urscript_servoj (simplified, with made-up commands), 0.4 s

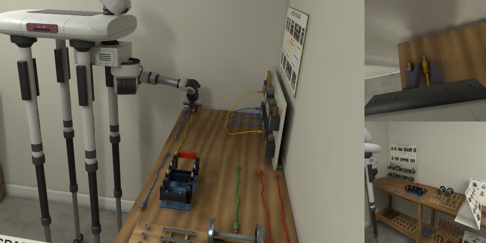R joints -111 83 99 117 135 90 -99, 505 463 17, 0 58 -81, 100 0 0, 25. Torso joints 684. Base. Camera 740 -1475 717, -14 92 -37, 98 17 4
servoj([-1.9347, 1.4555, 1.7312, 2.0498, 2.3614, 1.5739, -1.7288])
rq_move(196)
set_torso([0.684])
set_base([0.000, 0.000, 0.0000])

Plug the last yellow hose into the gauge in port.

servoj([-1.9331, 1.4510, 1.7389, 2.0449, 2.3689, 1.5680, -1.7286])
rq_move(254)
set_base([0.000, 0.000, -0.0002])
